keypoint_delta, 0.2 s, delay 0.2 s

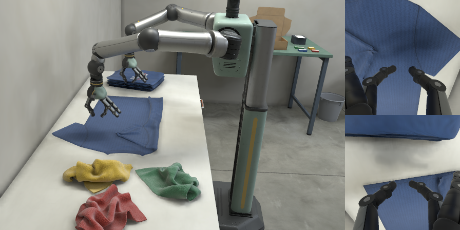R -234 723 2103, 0 100 0, 99 0 -13, 26, tips 0 -22 145, 23 103 129, 0 21 146, -23 103 129. L -331 721 1576, -1 100 -1, -99 -1 11, 26, tips 0 23 145, 23 -103 129, 0 -21 146, -23 -103 129. Base. Camera 1625, 2 41 91, 100 -5 0

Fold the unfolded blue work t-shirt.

R501499500504500500495500501t500500500i500500499m500500500r500500500 L501499500499500500499500500t500500500i500500500m500499500r500500500 B581518437
